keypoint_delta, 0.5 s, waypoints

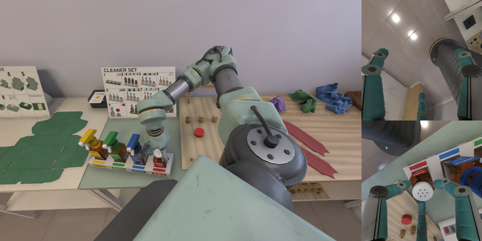R -86 533 307, 0 100 0, -53 0 85, 54, tips 0 -35 146, 31 18 146, -30 18 146. L -484 308 -246, 0 100 0, 14 0 99, 142, tips 0 82 147, 71 -41 147, -71 -41 147. Base. Head -52 47. Camera 657, 0 74 68, 100 0 0

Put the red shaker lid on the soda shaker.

R542472541496500492504501507t500498500i501501500m497501500 L499500500 B500500500 E501500
